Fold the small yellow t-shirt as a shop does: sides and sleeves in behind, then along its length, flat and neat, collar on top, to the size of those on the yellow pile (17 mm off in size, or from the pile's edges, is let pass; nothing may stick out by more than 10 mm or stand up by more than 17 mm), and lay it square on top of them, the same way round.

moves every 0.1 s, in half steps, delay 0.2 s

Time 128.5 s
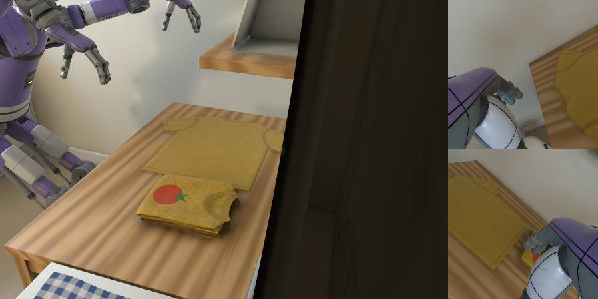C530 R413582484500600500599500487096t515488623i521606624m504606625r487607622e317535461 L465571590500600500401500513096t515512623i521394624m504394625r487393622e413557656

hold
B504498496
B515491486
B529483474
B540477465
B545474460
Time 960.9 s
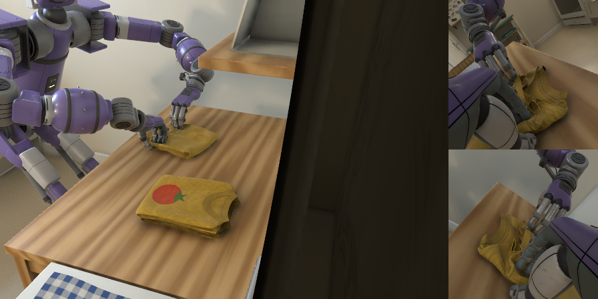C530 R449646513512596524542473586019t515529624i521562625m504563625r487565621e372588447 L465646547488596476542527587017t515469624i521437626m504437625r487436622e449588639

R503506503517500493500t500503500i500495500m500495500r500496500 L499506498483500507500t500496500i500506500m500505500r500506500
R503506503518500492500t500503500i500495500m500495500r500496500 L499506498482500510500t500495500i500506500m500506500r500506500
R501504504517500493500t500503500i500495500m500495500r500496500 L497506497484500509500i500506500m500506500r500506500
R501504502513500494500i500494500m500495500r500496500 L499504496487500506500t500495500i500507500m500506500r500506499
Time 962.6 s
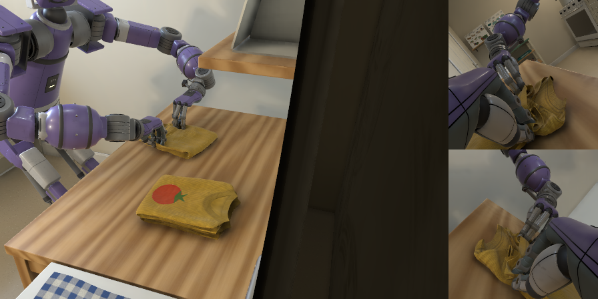C530 R450647514520590540539456581000t515539625i522551626m507550626r487547622e367597448 L465646545481590460540544580000t514462625i522449626m508448626r488452622e447594641

R500500500 L500502500501500502500
R500498500503500501500 L500500500499500504500
R500494500505500503500e502494499 L500496500499500504500
R500490500506500504500 L501490502500500506500
R499484498508500506500 L503484501499500509500
R499482498510500505500 L503482501499500511500e499508498
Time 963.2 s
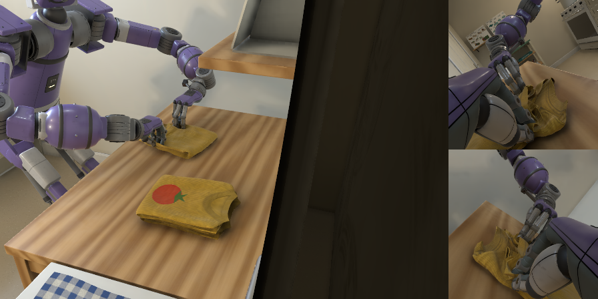C530 R450645514518589542540454579000t515539625i522551626m507550626r487547621e367596448 L465645546478589460538546580000t514462625i522449626m508448626r488452622e447594640

R501482496510500505500 L502482499499500511500i496524488
R501482497509500508500 L503484501500500513500
R501482497509500508500 L502482499500500513500
R501480497509500510500 L499480498502498514500e499508496
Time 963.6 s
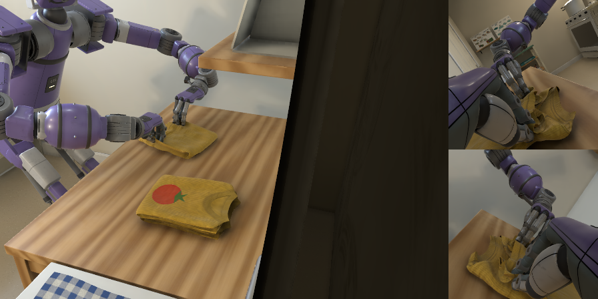C530 R449641514514586548543451576000t515539625i522551626m507550626r487547621e367596448 L465641546471586459534549580000t513462625i522449626m508448626r488452622e447595640

R498480494511500513500 L499480496505498515500e498512494
R498480494509500514500e503504501 L499482496505498515500e499510492
R501488496505500509500 L499488496503498510500e501506496
hold
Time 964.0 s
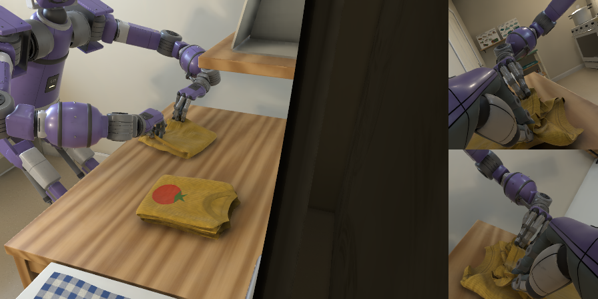C530 R449637513507584554547450572000t515539625i522551626m507550626r487547621e368596448 L464637545462584461527551582000t513462625i522449626m508448626r488452622e447597638

hold
L501500502500500500500
hold
L500500500
hold
R498502501 L498502501
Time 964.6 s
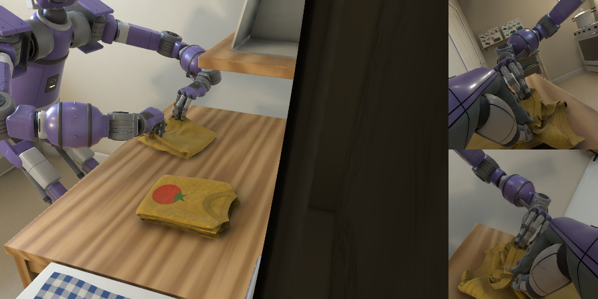C530 R449636513505584555548450572000t515539625i522551626m507550626r487547621e368597448 L464636545461583461526551582000t513462625i522449626m508448626r488452622e447597638

R498506501497500499500 L498506501501500496500
R499512503494500496500 L498510501499500492500
R499514503491500492500 L498514501499502490500
R497518505491500490500 L499518503500502487500
R497520505489500491500 L496520501500502485500
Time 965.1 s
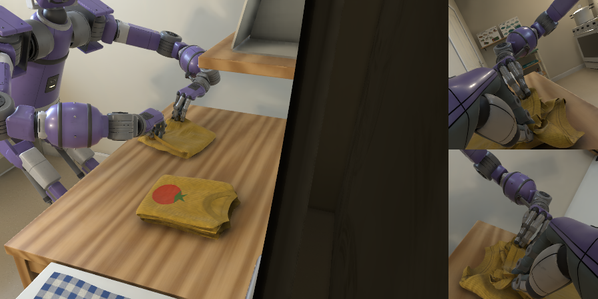C530 R449638513508585552546451574000t515539625i522551626m507550626r487547621e368597448 L464638545465585461529549582000t513462625i522449626m508448626r488452622e447598639

R497522505489500491500 L496522501500500485500
R497522505488500489500 L497522503497500484500
R497520505490500489500 L497520503498502486500
R497518505491500490500 L499518503498502488500
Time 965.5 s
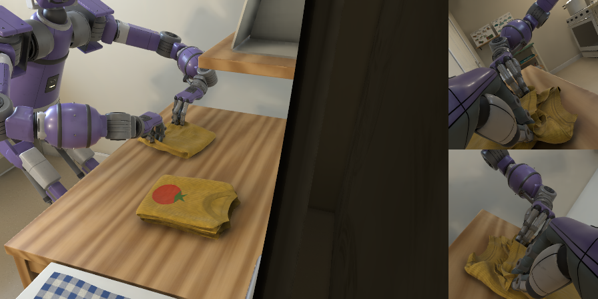C530 R449643514515588544542454578000t515539625i522551626m507550626r487547621e366598448 L464643546474588461535546581000t513462625i522449626m508448626r488453622e446599641

R499514503494500494500 L498514501499502490500
R500508500497500497500 L498508501
R500504500497498499500 L500506500499500498500
hold
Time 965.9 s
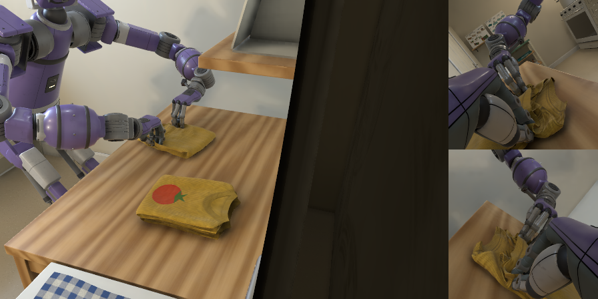C530 R448646514520590540540455580000t515539625i522551626m507550626r487547621e366598448 L463646546480590460539545580000t513462625i522449626m508448626r488453622e445599642

R500502500500500500500
hold
L500502500502500499500t507459478
R500502500496500501500t503527486i498484492m498493495r500506501 L500502500506500498500t505469485i498515493m497508495r499495500
R500500500491500505500t501504496i499503498m498509499r499517501 L501502502509500495500t503494496i499496499m496493499r499483502
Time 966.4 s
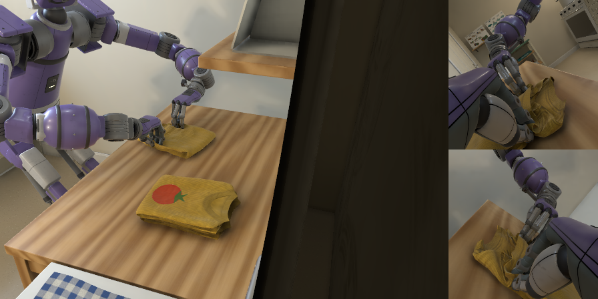C530 R448646514520590540539456581000t515539625i522551626m507550626r487547621e366598448 L463646546480590460540544580000t513462625i522450626m508448626r488453622e445599642

R499500498489500506500t500485500i500517500m498517500r500521501 L501500502511500494500t502515499i500481499m497483499r500480500
R499500498487500506500t502481501i503520500m499522501r500519500 L503500501513500494500t503519500i501481500m498482500r500477500
R497500499486500509500t501479502i502520500m500516500r501511499 L503500501515500493500t502522500i501480499m498484499r501484498
R499498498486500509500t500488501i501509500m500508500r501506499e516468499 L501500502515500493500t500511500i500491500m499493500r500493499
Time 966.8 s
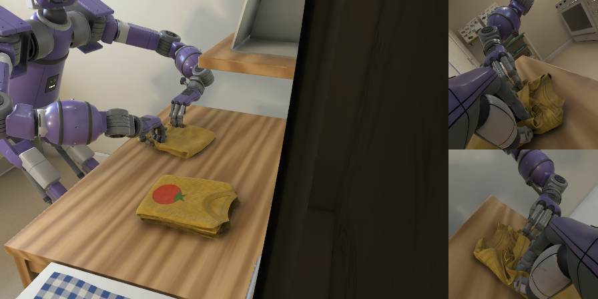C530 R448646514516593533541464584019t515531624i520565626m504565626r487566622e367595447 L464646547484593467541536584020t515470624i521435625m505434625r487433622e446597642

R499500496487500506500t500491501i500502500m500502500 L501500504513500494500t500508500i500498500
R499500496489500506500r500502500 L501500504511500494500t500505501r500502500
R499502496491500505500t500495500 L501500504509500495500t500504501m500501500
R499502496490500503500i500499500 L503500503509500495500
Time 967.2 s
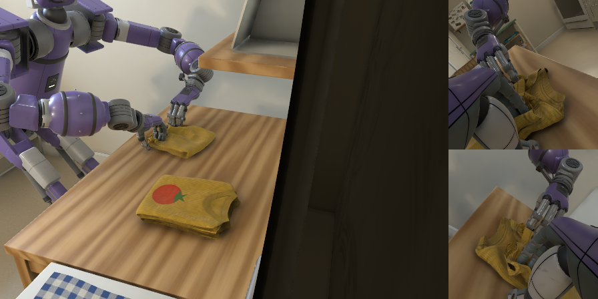C530 R448646513511597523543474587037t515521624i521573626m504573626r488572621e370589447 L464646548489597477542526587037t515479624i521427625m504427625r488426621e447594641

R499500496492500502500 L503500503508500498500
R499498496495500504500 L503498501506500498500t500501500
R501494497495500504500t500500501 L503496501505500496500t500499500
R501492497494500502500t500503501 L503492501505500496500t500498500e506484498
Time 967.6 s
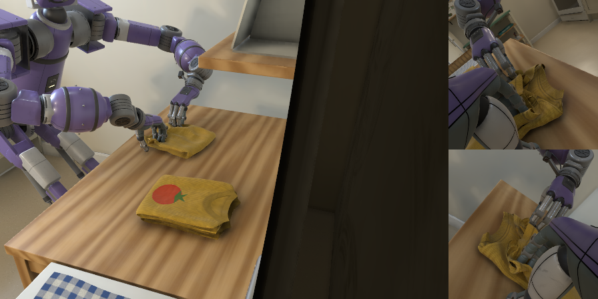C530 R447646512509598518543480588041t515517624i521572626m504573626r488573621e372587447 L465646549491598482543520588039t515482624i521428625m504428625r488427621e448592640

R502490499t500504500 L502492499t500497500
R503490501 L501490497
R505490503 L501490496
R505490503 L501490496
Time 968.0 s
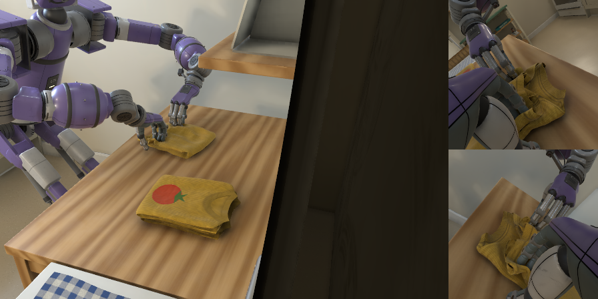C530 R447644511508599515543483588037t515521625i521572626m504573626r488573621e373585447 L465644549493599485543517589037t515480624i521428625m504428625r488427621e449590640

R505492503 L501492496
R503492503 L501492496
R503494501 L501494497
hold
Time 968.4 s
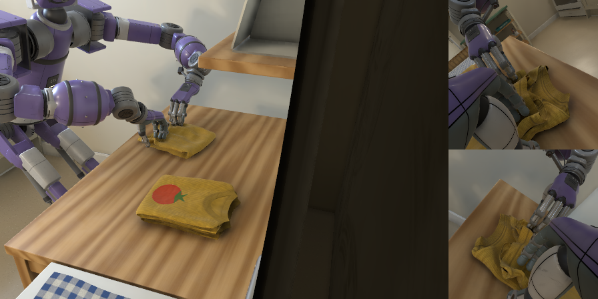C530 R448642512508599515543483588037t515521624i521572626m504573626r488573621e373585448 L466642548493599485543517589037t515479624i521428625m504428625r488427621e449589639

L499498498
R500500500
L500500500
hold
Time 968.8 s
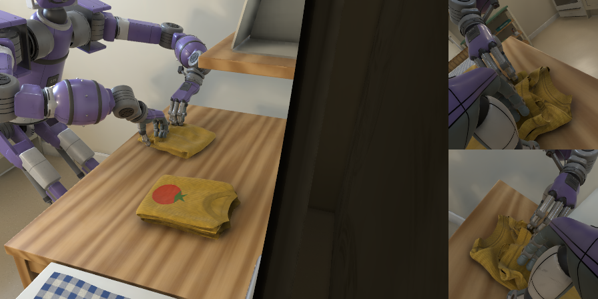C530 R449642512508598515543483588037t515521624i521572626m504573626r488573621e373584448 L466642547493599485543517588037t515479624i521428625m504428625r488427621e449589639

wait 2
R501504502 L500504500
R501508502 L500508500498500501500
R501512502502500499500 L499512498
R503514501504500499500 L501514497497500503500
R502514499504500499500 L501514497
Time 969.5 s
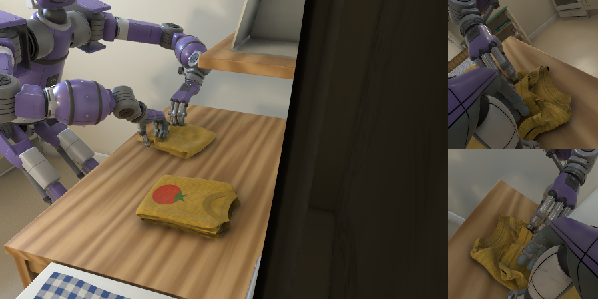C530 R449643512508598516543483588037t515521624i521572626m504573626r488573621e374585448 L465643547492598484543518588037t515479624i521428625m504428625r488427621e449590639

R500514500 L500514500498500501500
R500510500e500498500 L500510500
R501506502 L500506500
R500504500 L500506500
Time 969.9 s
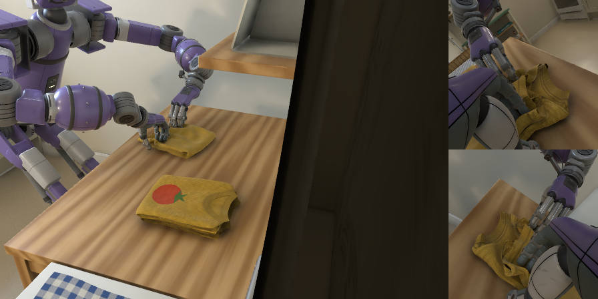C530 R449646513508598518543480588037t515521624i521572626m504573626r488573621e374587448 L466646547491598482543520588037t515479624i521428625m504428625r488427621e449592639

R500506500m500499500
R500504500
hold
Rm500500499 Lm501500500
hold
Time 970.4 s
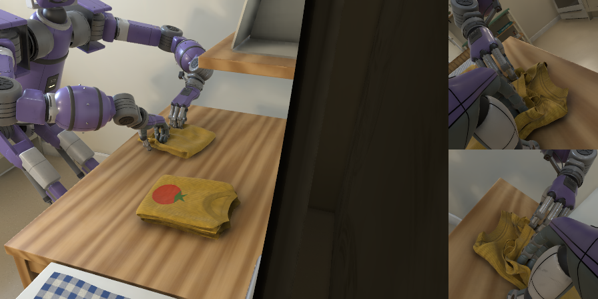C530 R449646513509598518543480588036t515522624i521572626m504572625r488573621e374587448 L466646547492598482543520588036t515479624i521428625m504428625r488427621e449592639

R500504500502500499500t499502501i500496500m500497500r500497500 Lt500498500i500503500m500502500r500502500
R501504502504500499500t500504500i500494499m500496500r500495500 L499504496497500503500t500495500i500505500m500504500r500504500
R501504504506500498500t500505500i500494500 L496504495495500504500i500505500m500504500
R504506505507500496500t500506500i500495500m500495500r500495500 L497506497493500504500t500496500i500506500m500504500r500504500
R503504503507500496500t500505500i500496500m500496500r500495500 L499504496493500504500t500496500i500506500m500504500r500504500
R501504504507500496500t500504500i500495500m500496500r500495500 L499506496491500505500t500496500i500506500m500504500r500504500
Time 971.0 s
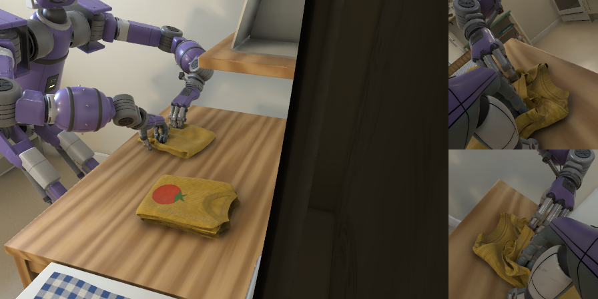C530 R449646513510597520543477587028t515525624i521567625m504569625r488568621e373589448 L465646546490597480543523588028t515475624i521432626m504431625r488431621e448593639

R503506503511500494500t500505500i500495500m500495500r500495500 L496506495489500506500t500496500i500506500m500504500r500504500
R501506504513500494500t500504500i500495500r500495500 L496506495489500506500t500496500i500506500m500504500r500504500
R501506504515500493500t499504500i500495500m500496500r500495500 L496506495485500507500t500497500i500506499m500504500r500504500
R501506504518500492500t500504500i500495500m500495500r500495500 L499506496482500510500t500497500i500507499m500504500r500504500
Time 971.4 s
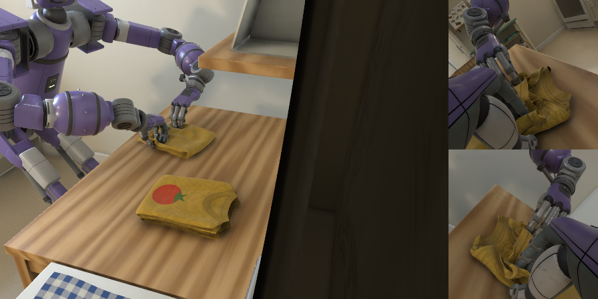C530 R450646514514595527542470586016t516531624i521561625m504563625r488562622e371592448 L465646545487595473542530586018t515470624i521439626m504436625r488436621e447596639

R501506504520500491500t500504500i500495500r500495500 L499506498480500511500t499497501i500506500m500504501r500504500
R501506504522500489500t500504500i500494500m500496500r500495500 L497506499478500511500t499497500m500504500r500504500e490524501
R501506504524500488500t500504500i500494500m500495500r500495500 L497506497476500512500t499497500i500505500m500505500r500504500
R501506502522500491500t500504500i500494499r500495500 L499508496478500511500t500496500i500507499m500505500r500504500
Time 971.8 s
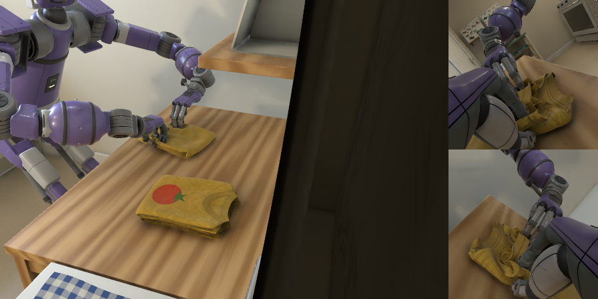C530 R450646515519590539540457581006t515536624i521556626m504558625r488556622e367599449 L464646544481590461539544581007t515466624i521446626m504441625r488440621e445600640

R501504502517500493500t500504500i500493498m500495500r500495500 L499506496483500507500i500507498m500505500r500504500
R501504504511500494500t500505500m500495500r500495500 L499506496489500506500t501500500m500505500r500504500
R501504504507500496500t500501500i500497499m500494500r500496500 L497506497493502504500i500503499m500506499r500504500
Rm500494499 Lt500500499m500507499r500504500
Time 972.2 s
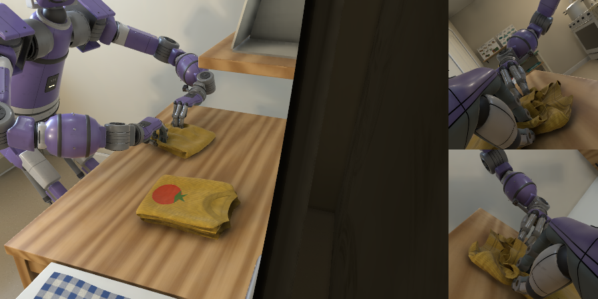C530 R451646516525582551536443574000t515538625i522552626m504554626r487551622e364606451 L464646544476582448536557574002t515465625i521449626m504445626r488445621e443605640

Rt501511497i499493498m500496498 Lt500497499i499503499m500502499r500505500e495514497
Rt503526490i498485494m501493495 Lt502483495i498511496m500504497r500505500
Rt505538481i497478489m501490493 Lt503470488i497518492m501508495
R503504501t505541478i496475488m501488493 Lt505461481i497524488m501512493
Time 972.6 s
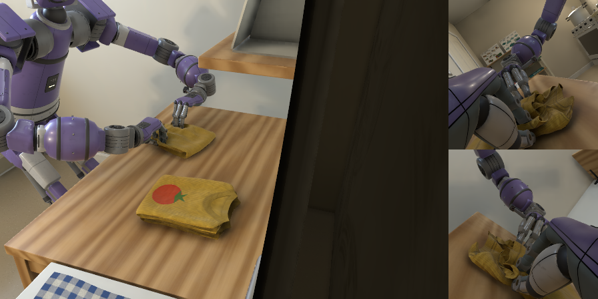C530 R451646516526581553536441573000t515538625i522552626m503551626r487548622e364607451 L464646543474581447536559572002t515466624i521450625m504448626r488450622e443607639

Ri496476488
hold
Ri497475488 Lt505462480i496525487
Rm504488494
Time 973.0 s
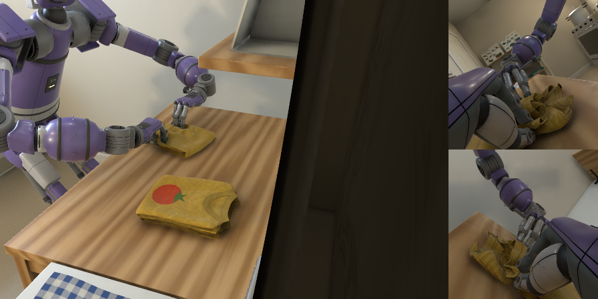C530 R451647517526581553535441573000t514541625i521552626m501551625r487548622e364607451 L464646543474581447536559572001t515464624i522449626m505448626r487452622e443607639

hold
Lm500513493
hold
hold
hold
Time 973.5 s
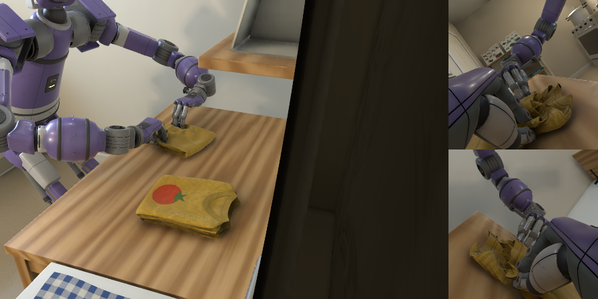C530 R451646517526581553535441573000t515540625i522551626m508552626r487548622e364607451 L464646543474581447536559572000t516464624i522449626m508448626r487452622e443607639

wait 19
R500500500501500502500 L497502499501500502500
R500498500 L497500499
R500494500503500503500 L500496500501500504500
R499490498504500505500 L503492501502500508500
R499486498504500507500 L503488501502500508500
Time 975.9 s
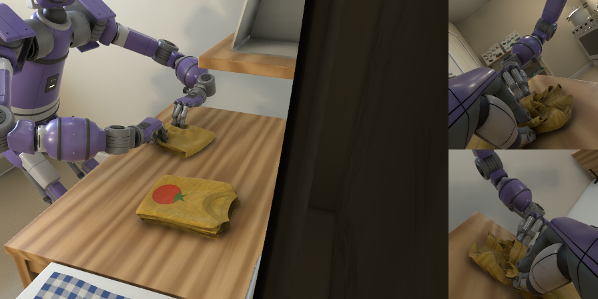C530 R451646516526581553536441572000t515540625i522551626m508552626r487548622e364607451 L464646543474581447535559572000t516464624i522449626m509448626r487452622e443607639

R499484498504500507500 L503484501502500508500
R499484498506500506500 L503482501503500510500
R501484496507500508500 L503484501503500510500
R501482496506500511500 L500484500506500511500
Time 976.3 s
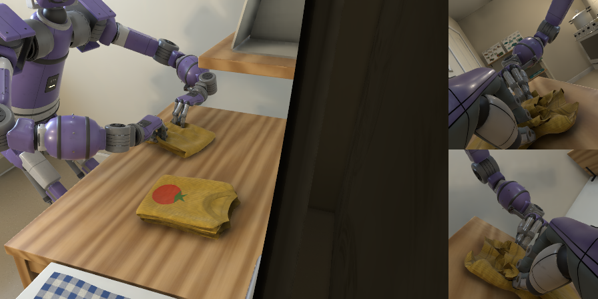C530 R451643516522580556539441570000t515540625i522551626m508552626r487548622e365605451 L464643544469580449532560574000t516464624i522449626m509448626r488452622e444605639

R501482497506500511500 L500482500506500511500
R499490498 L500488500
L500496500501500502500
hold
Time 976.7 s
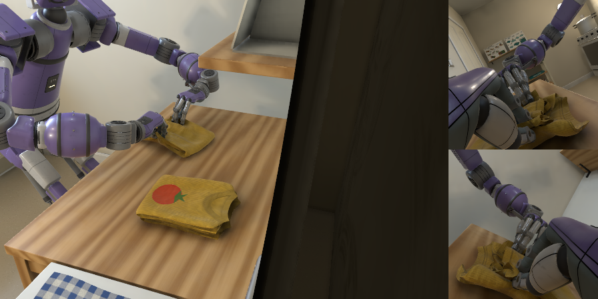C530 R451639515516579559544441568000t515540625i522551626m508552626r487548622e366604450 L464639544463579451527559576000t516464624i522449626m509448626r488452622e445604638

hold
R499490498502498508500 L499492498504498507500
R498480494505498515500 L498482494509496514500
R499476492506500519500 L496476493512496517500
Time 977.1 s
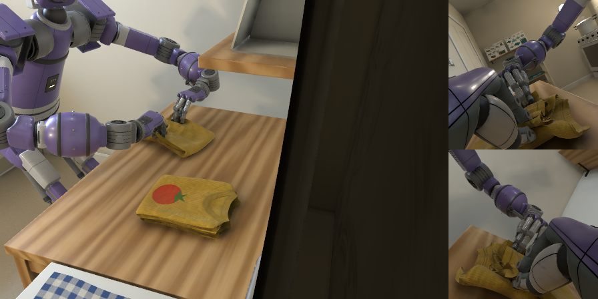C530 R450639515514579560544441567000t515540625i522551626m508552626r487548622e366603450 L464639544461579452525559577000t516464624i522449626m509448626r488452622e445604638

R499476490507500521500e506494500 L496476493512496517500e504496494
R496474489507500523500e504498501 L496474493512496519500e504496494
R496474489506500525500e506494500 L493474492515494520500
R496476489505502523500e508486498 L493474492515494520500
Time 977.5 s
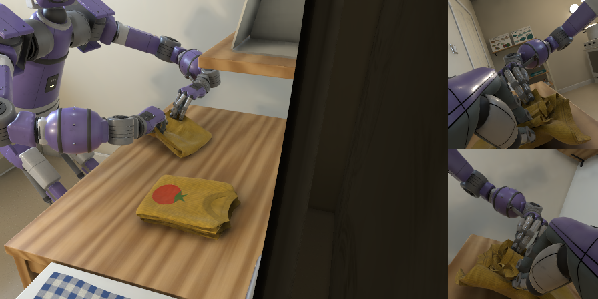C530 R449633514501577564553445565000t516540625i522551626m508552626r487548622e368602450 L463633542452577458515555582000t516464624i522449626m509448626r488452622e446602637

R496476489505502522500 L493476492514492519500
R496476489505502523500 L493476492512492519500
R496478489505502523500 L493478492512492517500
R496480489504504520500 L493480492514490517500
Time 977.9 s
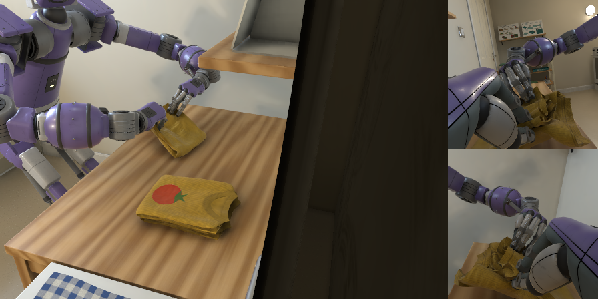C530 R448627511489574567563453562000t516540625i522551626m508552626r487548622e369598449 L461627541443573463503547588000t515464624i522449626m509448626r488452622e447599637

R494480489502504518500i497476488 L493480492511490515500
R496488495502502512500 L496488495507494508500
hold
L500500500
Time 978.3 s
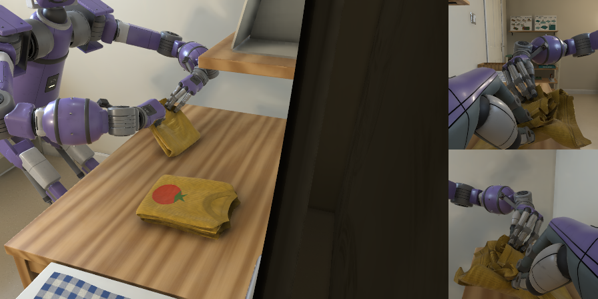C530 R447624509481570569570461560000t516540625i522551626m508552626r487548622e369596448 L459624539438570465493539592000t515464624i522449626m509448626r488452622e448597637

hold
hold
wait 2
R498492494501502508500 L497492497506496506500
R494482489501504516500 L491484492511490513500
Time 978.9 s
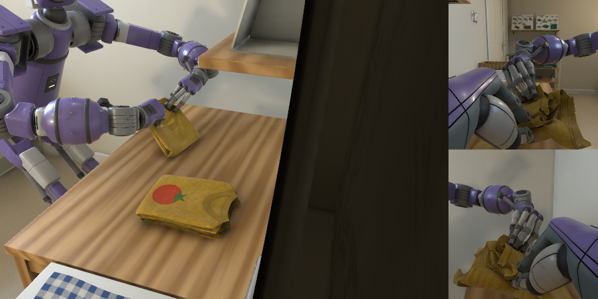C530 R447624509481570569570461560000t516540625i522551626m508552626r487548622e369596449 L459624539438570465493539592000t515464624i522449626m509448626r488452622e448597637

R491480486500506519500 L488480489513486515500
R492482488498508520500 L486480490513484515500
R494480487498508520500 L489480491513484513500
R493480485500508519500 L487482492513484513500
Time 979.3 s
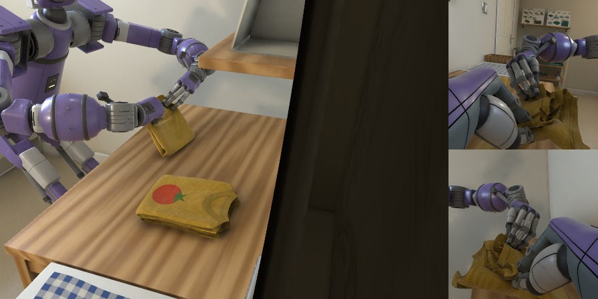C530 R445620507475567570577470557000t516540625i522551626m508552626r487548622e368592447 L457620537434567466481530594000t515464624i522449626m509448626r488452622e448594639

R491482486499510517500 L486482490513482513500
R489484487499510517500e486476490 L486484490513482513500
R490484489499510517500 L486484490512482511500
R491484486499512517500 L487484492510480511500
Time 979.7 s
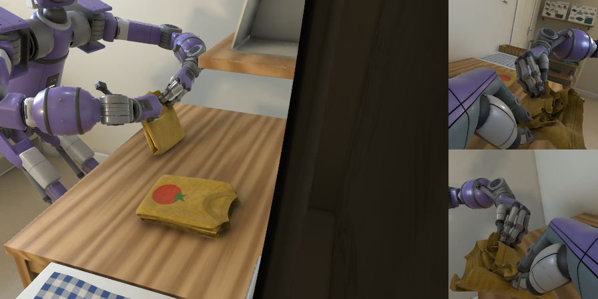C530 R443616504470564571584482551000t516540625i522551626m508552626r487548622e366588445 L454616535432563463467518592000t514464624i522449626m509448626r488452622e448590642

R491486486499512515500 L487484492510480511500e499472511
R492486488500512513500 L487486492508480512500e499470511
R490488489500514513500 L489488491507480510500
R490488489500514515500 L487488492507478510500
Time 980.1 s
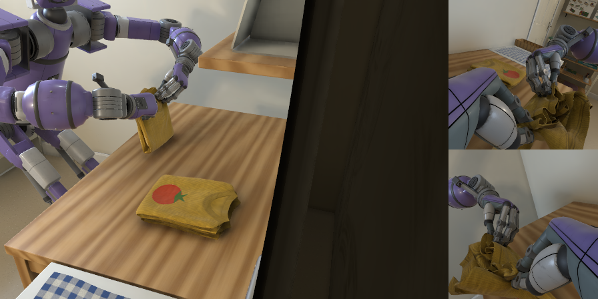C530 R441613501470561574590492544000t516540625i522551626m508551626r487548622e362585444 L451612532433560458452508587000t514464624i522450626m509448626r488452622e447584644

R489486487502516514500 L485488492506476513500
R489488487502518514500 L485488492506474513500
R487488487500520515500 L484488490508472512500
R487488487500520513500 L484486490508472512500m496513493
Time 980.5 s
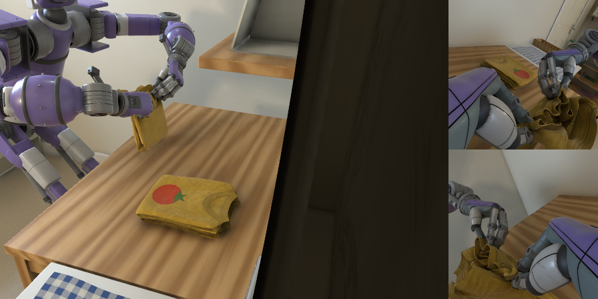C530 R439610499473557578595501532000t516540625i522551626m508551626r487548622e356582442 L448610530436557449437499578000t513464624i522450626m509448626r488452622e447578647

R487488487500520513500 L485488492506472511500
R489488487499520511500 L483490493506472511500e497446497
R490488489499518511500 L483488493507474510500e500464494
R489490491499518509500 L487490492507476508500t508463481e503492495
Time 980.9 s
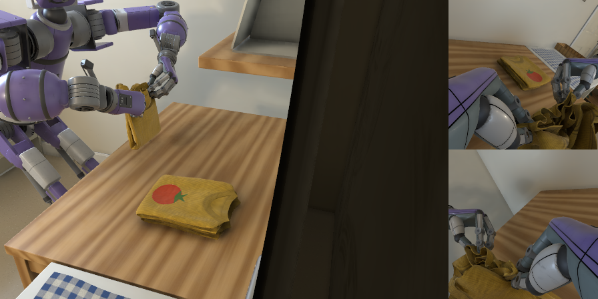C530 R437607496480555581598510517000t517540625i522551626m508551626r487548622e349579441 L445607528443555439423490563000t512463624i522450625m505447626r488452622e447566646

R491494490498516507500 L490492495506478506500e503508497
R494492494500512506500 L492492496504482505500e503510497
R496494495499508504500 L497494497501488504500
R497498497499506503500 L497496497501492502500
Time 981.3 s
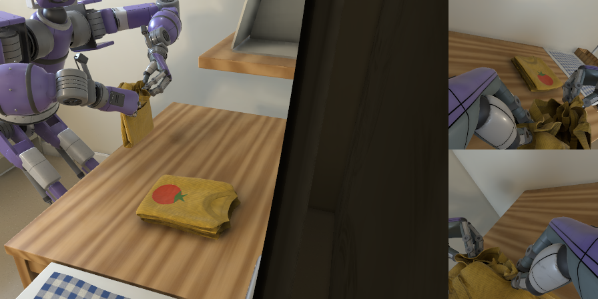C530 R435605494486554583599516506000t517540625i522551626m508551626r487548622e344577440 L442605527450555433415483549000t512463624i522451625m505447627r488452622e447566646

hold
hold
hold
hold
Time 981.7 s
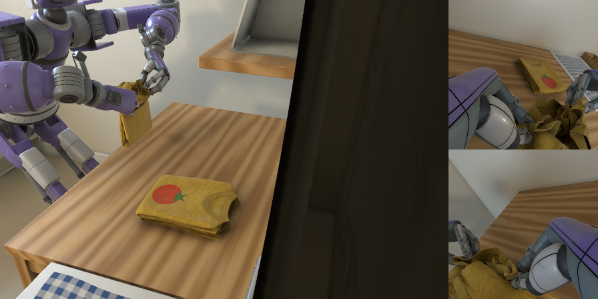C530 R435605494488555583598517503000t517540625i522551626m508551626r487548622e343577440 L442605526452554431413483546000t512463624i522451625m505447627r488452622e447567645

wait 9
R499500498501502502500 L501500502501496502500
R499500496501506504500 L501500504501494502500
R498500494501510504500 L500500506501492504500
R496498493501512504500 L501500508499488504500
